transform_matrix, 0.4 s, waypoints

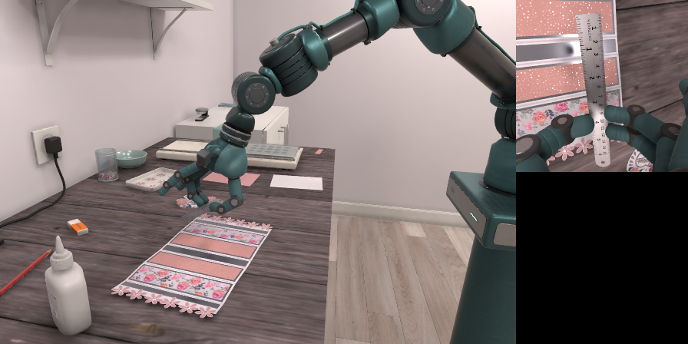R 734 348 62, 35 14 -92, 93 -19 32, 10, tips 0 -17 128, 35 85 141, 12 10 130, -12 11 130, -35 85 142. Camera 491 994 370, 19 -93 -32, -98 -21 2
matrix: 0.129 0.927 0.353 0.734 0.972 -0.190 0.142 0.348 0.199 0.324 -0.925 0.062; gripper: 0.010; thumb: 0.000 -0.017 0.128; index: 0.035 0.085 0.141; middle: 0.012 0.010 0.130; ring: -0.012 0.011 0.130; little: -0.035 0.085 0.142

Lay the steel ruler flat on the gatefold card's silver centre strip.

matrix: 0.125 0.975 0.184 0.714 0.992 -0.128 0.007 0.416 0.031 0.182 -0.983 0.027; gripper: 0.000; thumb: 0.000 -0.015 0.128; middle: 0.012 0.008 0.129; ring: -0.012 0.009 0.130
